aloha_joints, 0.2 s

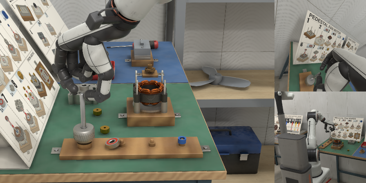R joints -21 32 73 -63 74 60, 769 139 125, 5 -5 -100, 72 -69 7, 10, tips 24 44 154, 25 88 156, 9 62 105, -14 57 93, -30 55 85. Torso joints 397. Camera 729 882 450, -9 -92 -39, -100 10 0
[-0.371, 0.558, 1.271, -1.091, 1.287, 1.047, 0.08, 0.024, 0.044, 0.154, 0.025, 0.088, 0.156, 0.009, 0.062, 0.105, -0.014, 0.057, 0.093, -0.030, 0.055, 0.085, 0.397]

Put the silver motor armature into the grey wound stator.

[-0.370, 0.560, 1.308, -1.090, 1.241, 1.098, 0.07, 0.024, 0.044, 0.154, 0.025, 0.090, 0.156, 0.009, 0.062, 0.106, -0.014, 0.057, 0.094, -0.030, 0.055, 0.085, 0.398]
